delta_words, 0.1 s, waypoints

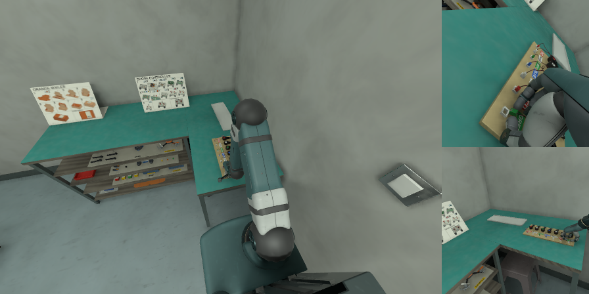R 40 825 494, 2 100 3, -24 -3 97, 6, tips 17 32 106, 18 62 108, 6 44 73. Base. Head -14 49. Camera 836, 0 75 66, 100 0 0

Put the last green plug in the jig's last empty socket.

R left 8 up 18 near 3 ccw 1 tipright 1 open 1t500500499i500499500m500500501 B500500500 E498500
